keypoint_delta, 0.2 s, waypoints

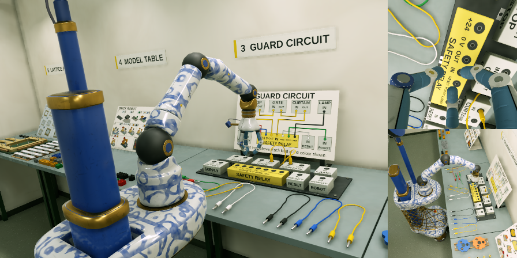R 188 447 1328, -7 100 -6, 78 9 62, 29, tips 0 -23 146, 19 11 146, -20 12 146. Base. Camera 1322, -3 24 97, 99 12 0

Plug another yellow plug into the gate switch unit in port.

R471513483466485480474502479t500500500i500500500m500500500 B500500500
